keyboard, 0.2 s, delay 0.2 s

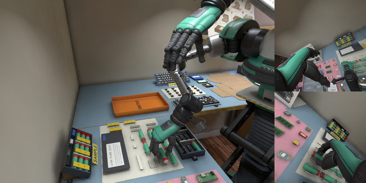R 84 487 500, 0 100 1, -98 1 -21, 14, tips 15 31 124, 23 60 125, 6 60 125, -10 40 61, -22 40 55. L 126 123 458, 0 100 0, 90 0 44, 96, tips 15 12 123, 21 -106 124, 4 -106 125, -13 -107 122, -28 -104 102. Base. Camera 531, -1 41 91, 100 3 0

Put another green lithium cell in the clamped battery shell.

R> d3 r5 w8 q7 l2 x14 thumb 0 2 0 middle 0 -2 0
